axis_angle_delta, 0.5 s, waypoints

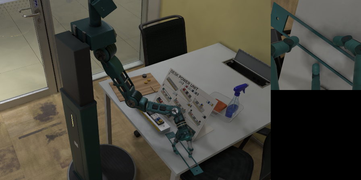R 258 -532 25, -9 -35 -93, 24 90 -37, 77, tips 0 -47 153, 41 23 153, -41 23 153. Base. Camera -669 -1160 1323, 51 60 -62, 78 -63 2

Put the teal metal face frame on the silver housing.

position: -0.1 0.1 -0.3; rotation: 0.95 -0.31 -0.05 0.5; gripper: 6.4; thumb: 0.0 0.8 -0.1; index: -0.8 -0.5 -0.2; middle: 0.8 -0.5 -0.2
base: 0.0 0.0 0.0
